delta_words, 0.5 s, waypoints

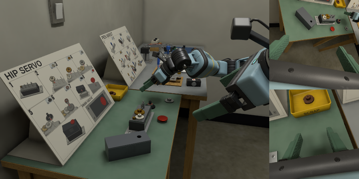R 45 383 957, -71 67 22, 29 -1 96, 56. L 156 181 398, -43 65 62, 63 -27 73, 110. Base. Camera 447, 0 38 92, 100 0 0

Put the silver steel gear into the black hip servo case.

R right 114 down 6 near 31 cw 1 L right 0 tipaway 0
